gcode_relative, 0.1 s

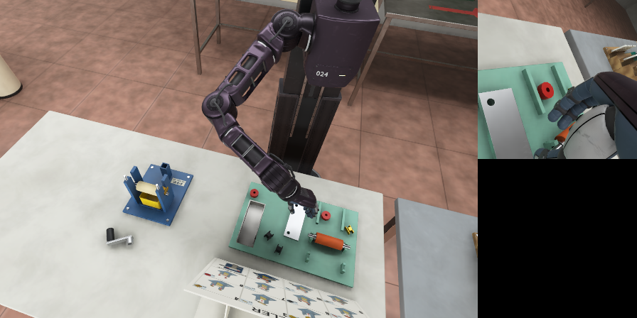R 488 -69 95, 18 4 -98, -28 96 -1, 29, tips 13 18 104, 18 60 105, 4 60 105, -11 60 102, -23 62 92. Base. Camera 891 -237 860, -60 -4 -80, -9 100 3

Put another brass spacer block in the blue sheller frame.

G91 G1 X1.4 Y26.3 Z-5.5 A-0.2 B0.5 C1.3 S29.5
